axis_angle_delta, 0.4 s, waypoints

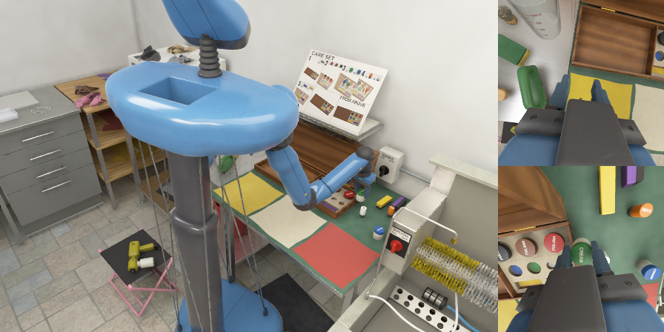R 513 -437 948, 19 -6 -98, -27 -96 0, 39. L 442 129 1027, 54 -16 -83, -28 -96 0, 44. Base. Camera -844 -687 1949, 70 44 -56, 53 -85 0

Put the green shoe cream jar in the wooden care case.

right position: -0.9 12.3 -0.1; rotation: 0.86 0.31 0.41 0.1; gripper: 3.3
left position: 0.0 0.0 0.0
base: 0.0 0.0 0.0
